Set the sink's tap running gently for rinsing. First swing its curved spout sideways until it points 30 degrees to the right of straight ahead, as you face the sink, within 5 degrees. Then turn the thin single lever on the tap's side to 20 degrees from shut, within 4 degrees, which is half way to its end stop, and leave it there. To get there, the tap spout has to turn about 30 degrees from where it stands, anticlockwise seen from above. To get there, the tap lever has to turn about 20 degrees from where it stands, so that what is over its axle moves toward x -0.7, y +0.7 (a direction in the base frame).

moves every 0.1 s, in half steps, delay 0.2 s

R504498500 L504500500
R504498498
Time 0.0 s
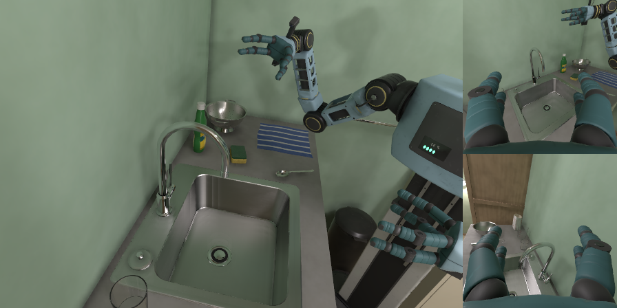C535 R526556441439508421422473557111t519434631i519566631m481566631r481434631e595619488 L581591335425507566566510574112t519566631i519434631m481434631r481566631e684631310

R500500490498498496500
R497504476496494490500e484498492
R491510460495490482500e470496485
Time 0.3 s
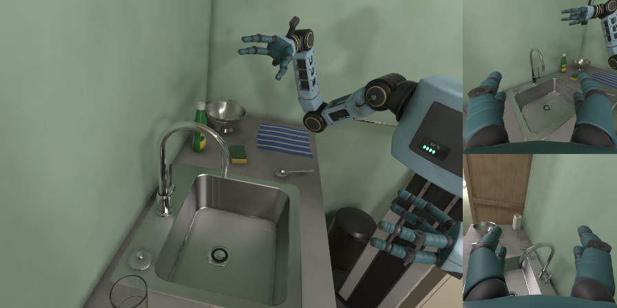C535 R526556441439508421422473557111t519434631i519566631m481566631r481434631e595619488 L581591335425507566567509574112t519566631i519434631m481434631r481566631e685631310

R488514440495488474500e459494477 L502498498
R484518419495486466500e449488472
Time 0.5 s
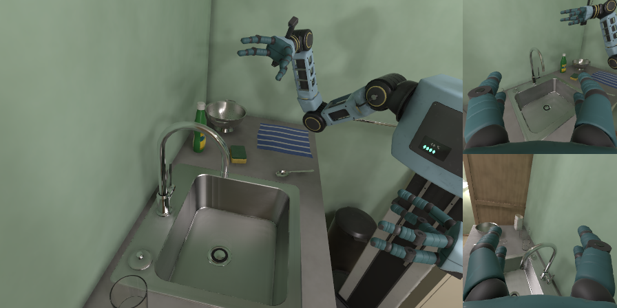C535 R525557439441509420421477556111t519434631i519566631m481566631r481434631e594619488 L581591335425507566566509574112t519566631i519434631m481434631r481566631e685631310

R485520402497484458500e439482466
R487524388499484450500e431476462
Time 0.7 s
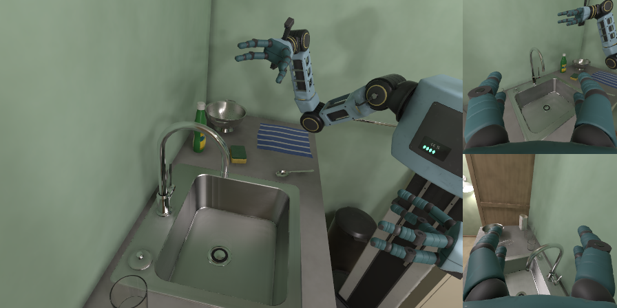C535 R524558434445512418417484553111t519434631i519566631m481566631r481434631e591619486 L581591335425507566566509574112t519566631i519434631m481434631r481566631e684631310

R492526376506486444500e425466458
R496530370512490442500e423458456
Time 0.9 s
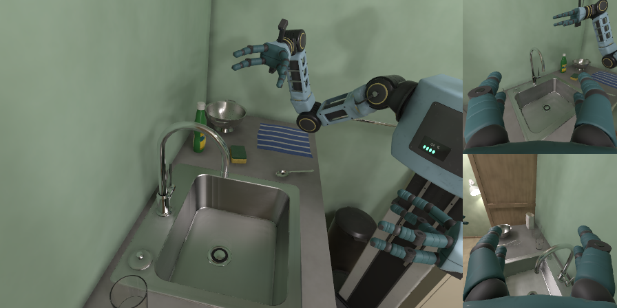C535 R522560425451517415413495549111t519434631i519566631m481566631r481434631e586618484 L581591335425507566566509574112t519566631i519434631m481434631r481566631e684631310

R500536370520496441500e423448456
R502542378528506441500e427440456
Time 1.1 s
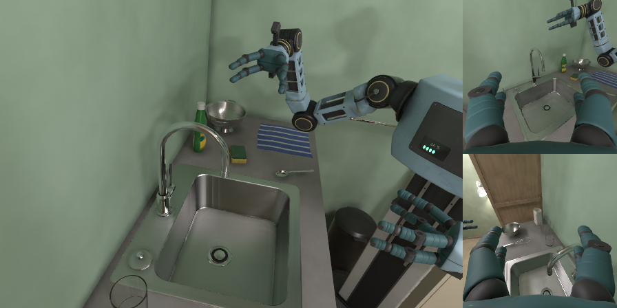C535 R521563415458526413411509546111t519434631i519566631m481566631r481434631e580615480 L581591335425507566566509574112t519566631i519434631m481434631r481566631e684631310

R503546392536516443500e431430460
R499550410540528447500e437424462
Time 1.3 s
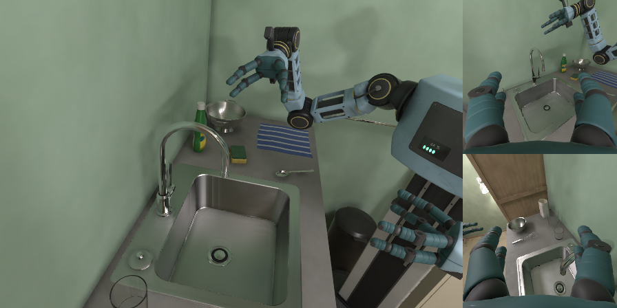C535 R521566404465538414413521545111t519434631i519566631m481566631r481434631e574611477 L581591335425507566566509574112t519566631i519434631m481434631r481566631e684631310

R492554434543540453500e447420472
R481556459543552461500e455418475
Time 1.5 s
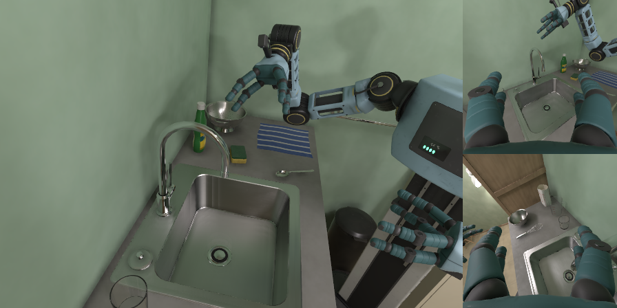C535 R521571395468552421420530552111t519434631i519566631m481566631r481434631e568606473 L581591335425507566566509574112t519566631i519434631m481434631r481566631e685630310

R470552487543562469500e464418485
R464548511541570477500e472422489
